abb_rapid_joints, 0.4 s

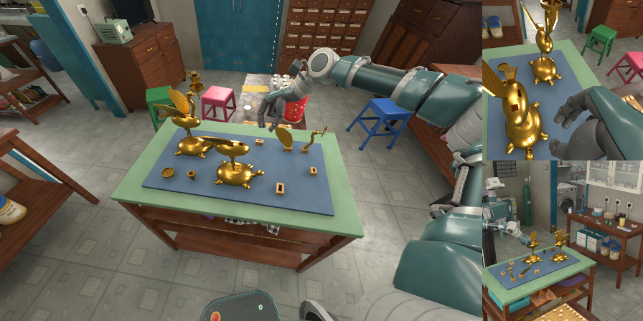R joints 109 56 -111 85 129 -58 -3, 571 -184 225, -34 31 -89, 84 52 -14, 22, tips 15 29 124, 24 66 126, 7 65 125, -10 40 66, -21 39 60. Torso joints 648. Base. Camera 131 -18 586, 64 -11 -76, -18 -98 0
MoveAbsJ [109.1,55.5,-111.4,85.0,128.5,-58.2,-3.1], vmax, fine, tool0;
g_MoveTo 22.0;
Set_thumb [15.5,28.5,124.0];
Set_index [23.5,65.7,125.8];
Set_middle [6.8,65.3,125.0];
Set_ring [-9.9,40.2,66.0];
Set_little [-21.5,38.7,59.9];
Set_torso [647.8];
Set_base [0.0,0.0,0.0];

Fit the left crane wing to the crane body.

MoveAbsJ [114.3,59.1,-120.7,89.1,123.1,-48.8,29.5], vmax, fine, tool0;
g_MoveTo 22.4;
Set_thumb [15.4,28.4,124.1];
Set_index [23.5,65.6,125.8];
Set_middle [6.8,65.4,125.0];
Set_ring [-10.0,39.5,65.4];
Set_little [-21.2,38.6,59.9];
Set_base [-0.1,0.1,0.0];
